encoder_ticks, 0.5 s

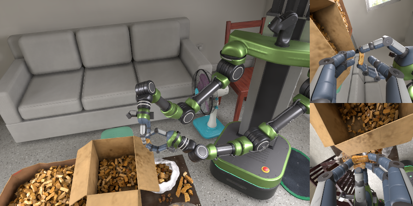R joints 24 56 89 44 -96 155, 718 -375 302, 28 20 -94, -84 -43 -34, 27, tips 0 -26 145, 12 23 146, -12 14 147. L joints -34 50 55 121 -41 53, 716 -356 298, 49 -87 -10, -24 -25 94, 30, tips 0 24 145, 12 -23 146, -12 -23 146. Torso joints 121. Camera 1285 126 1078, -63 -48 -60, -58 81 -5
2319,2684,3056,2553,952,3809,27,0,-26,145,12,23,146,-12,14,147,1662,2620,2672,3430,1581,2648,30,0,24,145,12,-23,146,-12,-23,146,121

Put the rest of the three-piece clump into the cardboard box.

2332,2736,2923,2436,963,3793,13,0,-21,144,12,18,144,-12,9,146,1674,2568,2778,3373,1596,2727,30,0,25,145,12,-23,146,-12,-23,146,121
